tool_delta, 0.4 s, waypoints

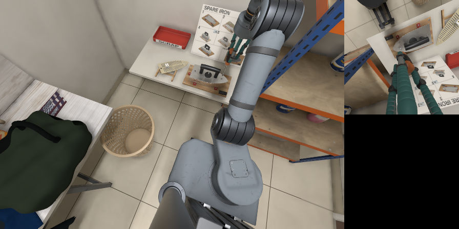R 312 556 570, 0 100 0, -100 0 0, 38. Base. Camera 809, 0 92 40, 100 0 0

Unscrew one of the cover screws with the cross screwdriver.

R499498505500500499486 B500500500
